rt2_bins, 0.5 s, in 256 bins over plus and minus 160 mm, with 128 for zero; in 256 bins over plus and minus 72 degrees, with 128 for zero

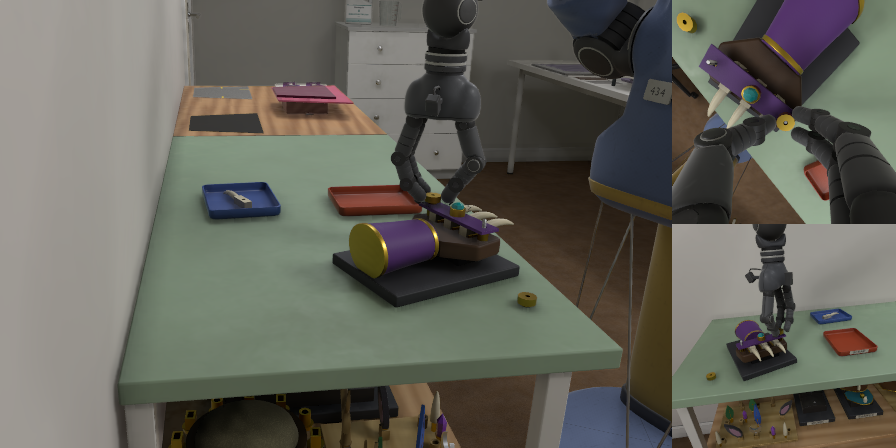R 717 -22 923, 0 0 -100, 60 -80 0, 20, tips 0 -22 176, 15 20 178, -15 21 178. Camera 1366 749 1225, -49 -80 -34, -86 51 3

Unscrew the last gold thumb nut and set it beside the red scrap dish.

0 130 128 128 128 127 30 216 128 127 128 128 129 128 128 129 128
